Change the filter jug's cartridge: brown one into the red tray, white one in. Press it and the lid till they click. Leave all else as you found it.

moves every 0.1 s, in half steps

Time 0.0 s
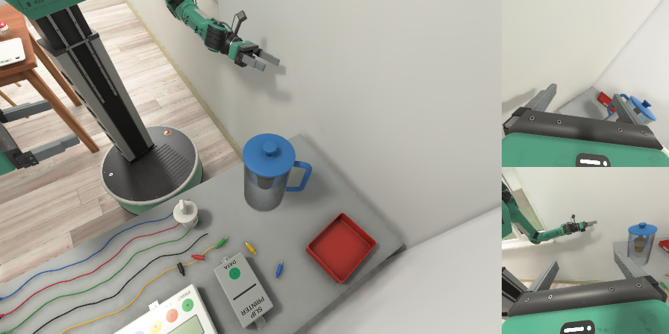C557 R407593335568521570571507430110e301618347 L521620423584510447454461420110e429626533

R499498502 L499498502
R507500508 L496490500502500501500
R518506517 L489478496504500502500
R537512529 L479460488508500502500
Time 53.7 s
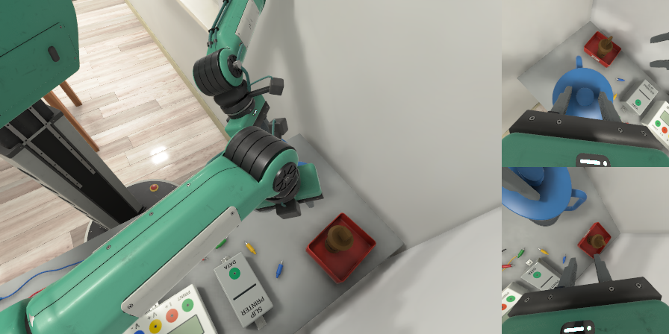C557 R526613297540591513591460503034e433563229 L515618336551584480464500407060e501563437

hold
L497496500
L497478500
L494454500
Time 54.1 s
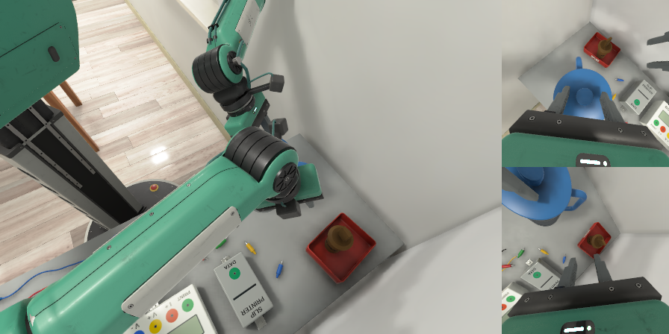C557 R526613297540591513591460503034e433563229 L515615336551584480464500407060e501562437

L480430506
L462416513
L447420520
L439436522
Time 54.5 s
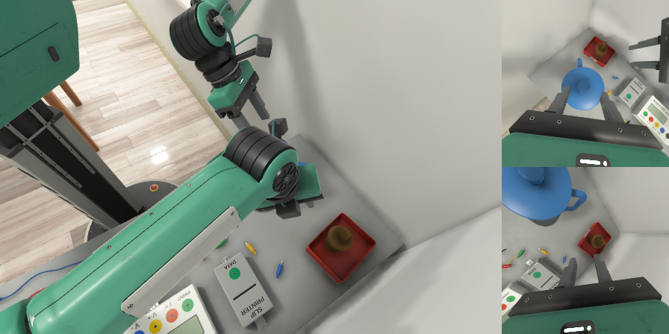C557 R526613297540591513591460503034e433563229 L507599339551584480464500407060e502556439

L449456518
L466472512
L484488504
hold
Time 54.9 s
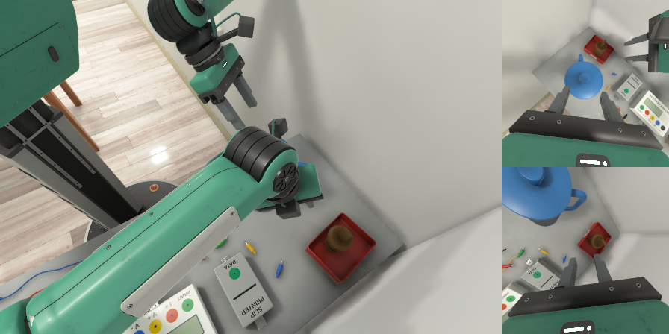C557 R526613297540591513591460503034e433563229 L501594341551584480464500407060e502554439

hold
L497498500
hold
hold
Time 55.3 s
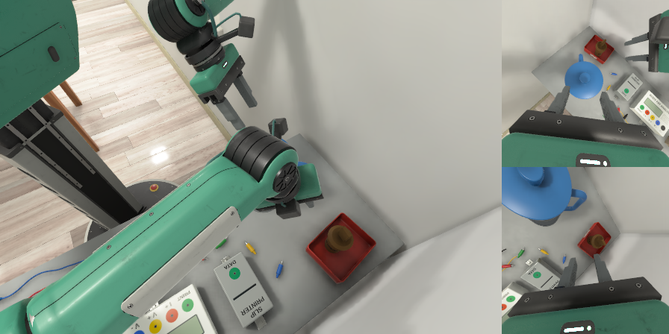C557 R526613297540591513591460503034e433563229 L501594341551584480464500407060e502554439

hold
hold
hold
hold
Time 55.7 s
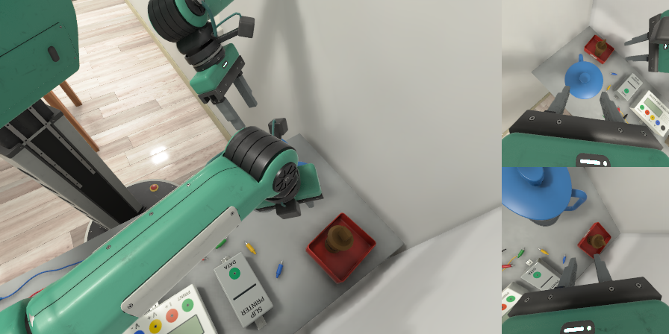C557 R526613297540591513591460503034e433563229 L501594341551584480464500407060e502554439

done
